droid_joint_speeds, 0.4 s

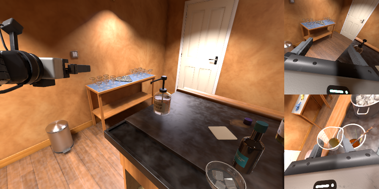R joints 117 69 -107 57 44 -82 -89, 454 -739 221, 10 -79 -60, -94 12 -31, 53. L joints 136 66 -118 125 -139 49 76, 533 232 301, 97 -14 -21, -14 -99 0, 110. Torso joints 479. Base. Head 0 24. Camera 132 0 387, 91 0 -41, 0 -100 0

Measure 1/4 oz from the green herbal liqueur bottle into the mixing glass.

[-0.03, 0.16, 0.17, 0.14, 0.03, 0.17, 0.54, 0.56, 0.00, 0.00, 0.00, 0.00, 0.00, 0.00, 0.00, 0.00, 0.000, 0.000, 0.000, 0.000, 0.00, 0.00]
